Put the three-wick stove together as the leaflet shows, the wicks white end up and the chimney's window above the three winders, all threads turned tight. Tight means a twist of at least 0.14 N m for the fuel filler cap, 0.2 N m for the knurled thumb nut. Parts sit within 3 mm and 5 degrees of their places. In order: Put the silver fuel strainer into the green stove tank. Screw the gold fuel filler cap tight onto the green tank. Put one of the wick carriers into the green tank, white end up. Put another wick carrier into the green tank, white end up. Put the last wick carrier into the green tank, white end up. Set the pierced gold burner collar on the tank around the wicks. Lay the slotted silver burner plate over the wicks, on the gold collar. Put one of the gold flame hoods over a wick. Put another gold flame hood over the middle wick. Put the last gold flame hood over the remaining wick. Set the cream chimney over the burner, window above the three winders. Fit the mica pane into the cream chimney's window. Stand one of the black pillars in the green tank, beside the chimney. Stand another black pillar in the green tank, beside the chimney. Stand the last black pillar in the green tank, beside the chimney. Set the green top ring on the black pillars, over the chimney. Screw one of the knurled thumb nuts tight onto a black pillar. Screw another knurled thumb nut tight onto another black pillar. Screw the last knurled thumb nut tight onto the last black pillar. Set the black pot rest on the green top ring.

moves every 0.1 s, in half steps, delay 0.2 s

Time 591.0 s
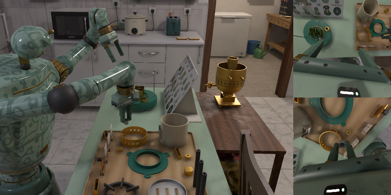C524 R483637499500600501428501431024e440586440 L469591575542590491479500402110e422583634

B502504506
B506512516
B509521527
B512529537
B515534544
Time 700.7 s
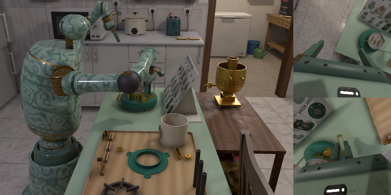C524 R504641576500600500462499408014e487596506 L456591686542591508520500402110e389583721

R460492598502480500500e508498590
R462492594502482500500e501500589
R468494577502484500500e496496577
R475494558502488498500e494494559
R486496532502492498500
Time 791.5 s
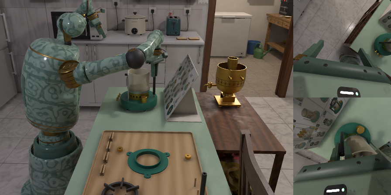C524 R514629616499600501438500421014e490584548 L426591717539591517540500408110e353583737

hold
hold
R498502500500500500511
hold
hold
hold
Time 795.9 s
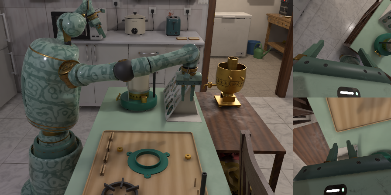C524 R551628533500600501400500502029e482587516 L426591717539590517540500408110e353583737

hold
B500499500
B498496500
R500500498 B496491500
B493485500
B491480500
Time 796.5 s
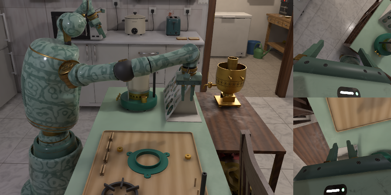C524 R551628534500600501400500502029e482587516 L426591717539591517540500408110e353583736

B489476500
B487471500
B485467501
B484463501
B482460500
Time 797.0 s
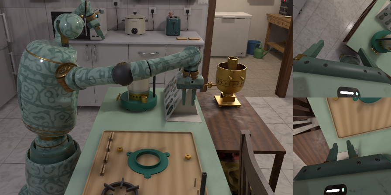C524 R551628520500600501400500502029e482587503 L425591704539591516540500408110e353583724

B481457500
B480455500
B478452500
B478450500
B477449500
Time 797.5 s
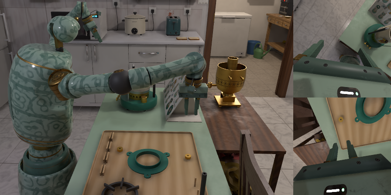C524 R551628496500600501400500502029e481587479 L425591679539591517540500408110e352583699

B477449500
B477449501
B478450501
B478450500
B478452500
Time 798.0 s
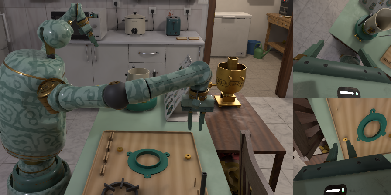C524 R551628466500600501400500501029e481587448 L425591649539590517540500408110e352583669

B479454500
B481456500
B482459500
B483463500
B485467500
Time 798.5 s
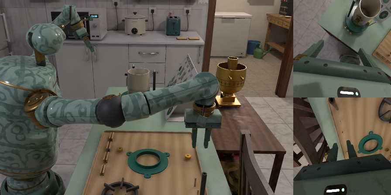C524 R550628437500600501400500501029e481587420 L424591620539590517540500408110e352583641

B487471501
B489475501
B491479500
B493484500
B495490500
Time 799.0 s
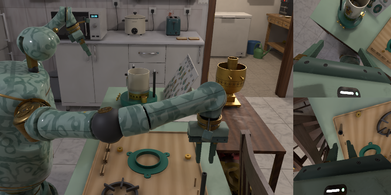C524 R551628420500600501400500501029e481587401 L424591603539590517540500408110e351583621

B498495500
hold
hold
hold
R498500498
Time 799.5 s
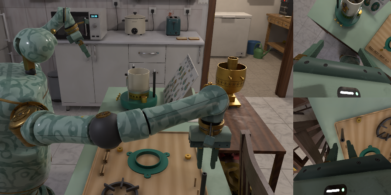C524 R551628413500600501400500501029e481587396 L424591596539590517540500408110e351583616

R496508497
R495518493
R495526493
R498532496
R500532500
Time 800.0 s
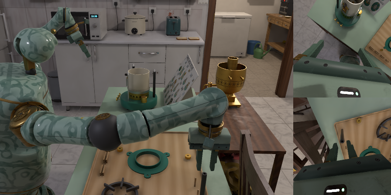C524 R550630413500600501400500501029e481588394 L424591596539590517540500408110e351583616

R500532500
R498532500
R498532498
R500532500
R500530500
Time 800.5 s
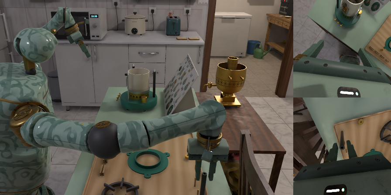C524 R550639412500600501400500501029e480593392 L424591596539590517540500408110e351583616

R500518500
hold
hold
hold
hold
R498498498
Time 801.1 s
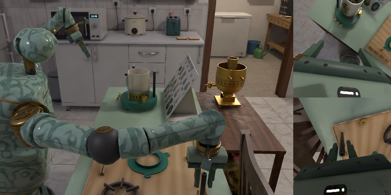C524 R550645412500600501400500501029e481595391 L424591596539590517540500408110e351583616

hold
R500498498
hold
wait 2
R498500500500502500472
hold
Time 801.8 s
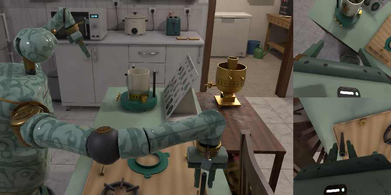C524 R550645412500600501400500501029e480595391 L424591596539590517540500408110e351583616

R500498498500500500500
hold
hold
hold
R498486500
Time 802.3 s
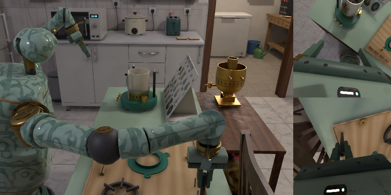C524 R550645412500600501400500502014e480595391 L424591596539591517540500408110e351583616

R498472500
R498460500
R496452502
R486438518
R472428536
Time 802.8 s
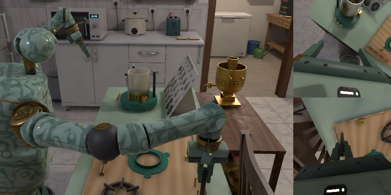C524 R550640412500600501400500502014e480593392 L424591596539590517540500408110e351583616

R455432558500502502500
R445446576
R438458585500504502500
R437462587
R437462587502502500500
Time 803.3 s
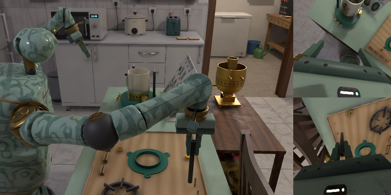C524 R540623426501600500400501503014e478586392 L424591596539591517540500408110e351583616

R437464587500502500500
R435462589500504502500
R437462587
R437464587502502502500
R437464587502502500500
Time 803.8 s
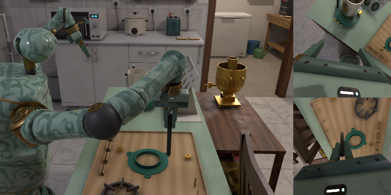C524 R523613450500600500400500506014e479580395 L424591596539591517540500408110e351583616

R437462589500504500500
R437462589
R437464587
R436464585502502502500
R437462587502504500500
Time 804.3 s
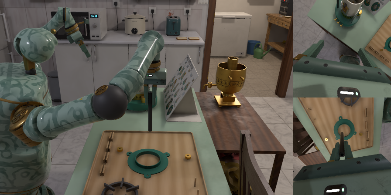C524 R508604471500600500400500509014e482573408 L424591596539591517540500408110e351583616

R437462587
R439462587500502500500
R438464585502502502500
R438464585502504502500e485480585
R440464582e479480585
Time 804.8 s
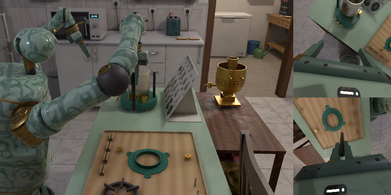C524 R490593497500600500401500511014e481565428 L424591596539590517540500408110e351583616

R448470569
R460478552
R479488527502502500500
hold
R500498498500500500500
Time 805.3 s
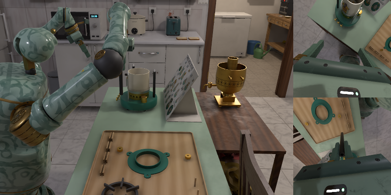C524 R477585515499600500401499512014e476560448 L424591596539590517540500408110e351583616

hold
hold
hold
B502504500
B505511500
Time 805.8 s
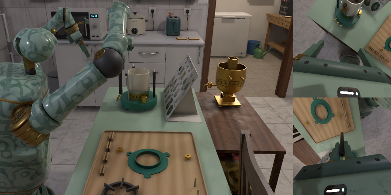C524 R476585516499600500401499513014e475559449 L424591596539590517540500408110e351583616

R499500504 B508518500
B511526499
B514533499
B517539499
B519544499
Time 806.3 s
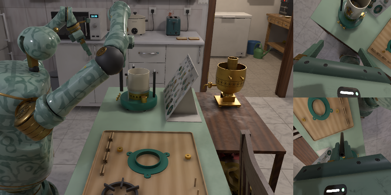C524 R476585524499600500401499513014e475560458 L424591604539590517540500408110e351583624

B521548499
B523550499
B523553499
B523554499
B523553499
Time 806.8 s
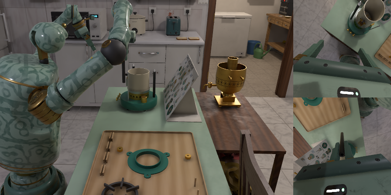C524 R476585553500600500401499514014e475559484 L425591634539590517540500408110e352583651

B523551500
B521548500
B519544499
B517538499
B514532499
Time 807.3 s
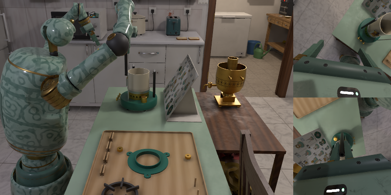C524 R477585583499600500401499514014e475559514 L425591664539591516539500408110e352583682

B511526500
B508519500
B505511500
hold
hold
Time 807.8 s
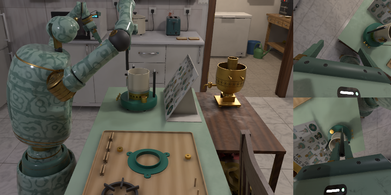C524 R476585599500600500401500514014e475559532 L425591680539591516539499408110e353583699

hold
hold
hold
hold
hold
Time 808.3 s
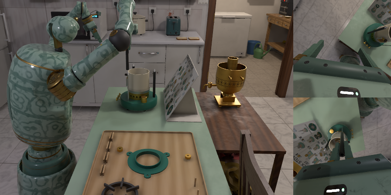C524 R477585599499600500401499514014e475559533 L425591680539591516539500408110e353583701

hold
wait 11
R501502506
R501506510
R499512508
R498516502502500500500
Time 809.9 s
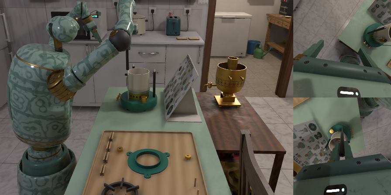C524 R477585600499600500401499514014e475560533 L425591680539590516539500408110e353583701

R500516498
R500514498
R498510500
R498504500
hold
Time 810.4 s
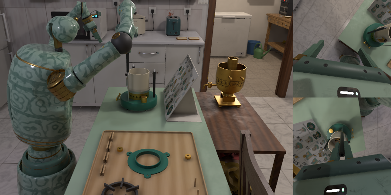C524 R477589601499600501401499514014e477563533 L425591680539590516539500408110e353583700

hold
R500530498
R500562500
R500580500
R500586498
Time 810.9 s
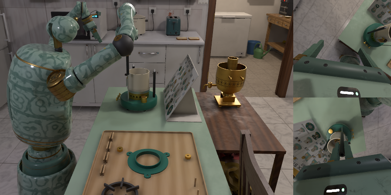C524 R477593601500600501401500514014e479565533 L425591680539590516539500408110e353583701

R498588498
R498588500e526564497
R498586500e522566501
R498584498
R500570498
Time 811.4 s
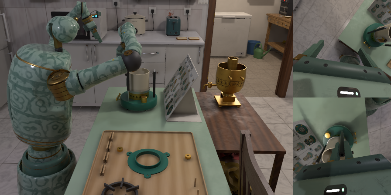C524 R477619601500600501401499514014e487581531 L425591680539590516539500408110e353583701

R500550500
R498526500
hold
hold
R500500498500500500510
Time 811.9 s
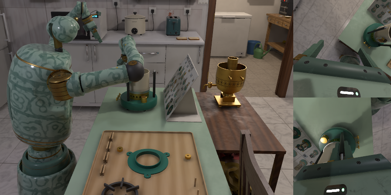C524 R477633601500600501401499514014e490593531 L425591680539590516539500408110e353583701

hold
hold
hold
R500484500500500500540
R500470500500500500540
R498462500500500500540
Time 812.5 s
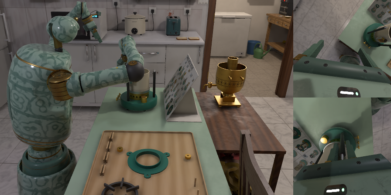C524 R477633601500600501401499514024e490593531 L425591680539590516539500408110e353583701

R498454500500500500540
R500430498500500500517
R503412490
R509426461500498498500
R517456427
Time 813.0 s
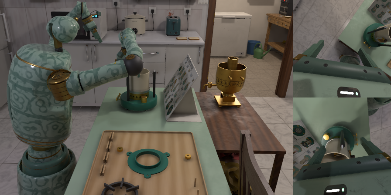C524 R477621601499600501401499514110e488584531 L425591680539591516539500408110e353583700

R522496406500498500500e510508410
R523526400e514532403
R523544398498496502500e509542400
R523548400
R523548400498498500500
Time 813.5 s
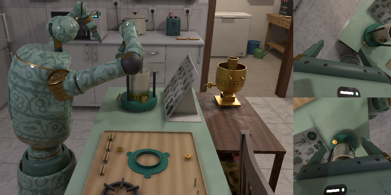C524 R482613582500600502401500513110e488581513 L425591680539590516539500408110e353583701

R521548400498498500500
R521548400498496500500
R524548402
R524548402498498500500
R521548400498498500500
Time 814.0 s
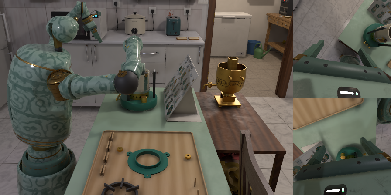C524 R488626555500600501400500509110e484591485 L425591680539590516539500408110e353583701

R521546400500498500500
R524546402500498498500
R522546402498496498500
R522546404498496500500
R524546402
